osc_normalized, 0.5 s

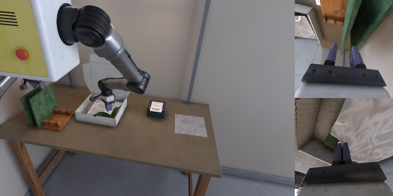R 407 -130 59, -11 -11 -99, 71 68 -16, 2. L 277 231 252, 35 -1 -94, 1 100 0, 36. Base. Camera -574 -512 792, 84 11 -53, 16 -99 5

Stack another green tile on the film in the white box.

[0.009, 0.015, -0.065, 0.035, -0.030, 0.002, 0.88, 0.000, 0.000, 0.000, 0.000, 0.000, 0.000, 0.23, 0.000, 0.000, 0.000]
